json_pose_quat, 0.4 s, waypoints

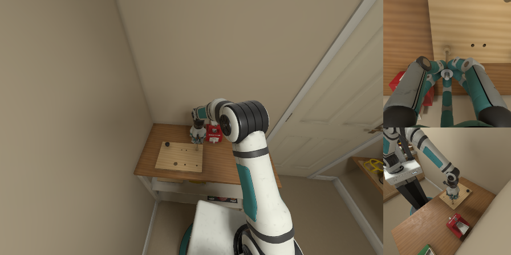R 568 307 144, 0 0 -100, 70 71 0, 16, tips 0 -15 146, 14 -5 146, 10 12 147, -10 14 146, -15 -5 147. Base. Camera 20 209 888, 65 17 -74, 25 -97 0
{"arm": {"position": [0.568, 0.307, 0.144], "rotation": [0.000, -0.381, -0.925, -0.002], "gripper": 0.016, "thumb": [0.000, -0.015, 0.146], "index": [0.014, -0.005, 0.146], "middle": [0.010, 0.012, 0.147], "ring": [-0.010, 0.014, 0.146], "little": [-0.015, -0.005, 0.147]}, "base": [0.000, 0.000, 0.000]}

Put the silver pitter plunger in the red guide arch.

{"arm": {"position": [0.611, 0.280, 0.213], "rotation": [0.001, -0.379, -0.925, -0.001], "gripper": 0.002, "thumb": [0.000, 0.000, 0.137], "index": [-0.007, 0.002, 0.132], "middle": [-0.006, -0.007, 0.132], "ring": [0.004, -0.005, 0.132], "little": [0.008, 0.003, 0.132]}}
